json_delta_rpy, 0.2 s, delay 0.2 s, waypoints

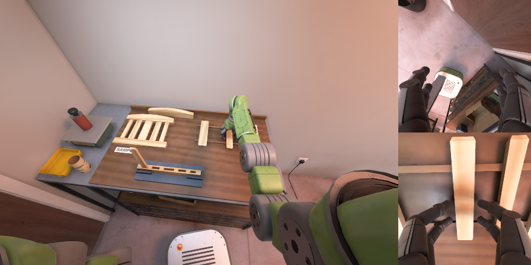R 612 -278 37, -1 0 -100, -26 -97 0, 49, tips 19 -32 146, 18 32 147, -18 33 147, -18 -33 147. L 27 645 160, 0 0 -100, 92 39 -1, 126, tips 18 74 147, 18 -74 147, -18 -74 147, -18 74 147. Base. Camera 108 -10 749, 62 -10 -78, -15 -99 0

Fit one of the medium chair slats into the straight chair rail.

{"right": {"position": {"x": 0.8, "y": -0.2, "z": -2.5}, "rotation": {"roll": 0.1, "pitch": -0.5, "yaw": 0.0}, "grip": 0.28, "thumb": {"thumb_x": 0.0, "thumb_y": 6.5, "thumb_z": 0.0}, "index": {"index_x": 0.0, "index_y": -7.9, "index_z": 0.0}, "middle": {"middle_x": 0.0, "middle_y": -7.9, "middle_z": 0.0}, "ring": {"ring_x": 0.0, "ring_y": 7.9, "ring_z": 0.0}}, "left": {"position": {"x": -1.0, "y": 0.5, "z": -0.2}}, "base": {"forward": -0.2, "left": 0.5, "turn_left": 0.0}}
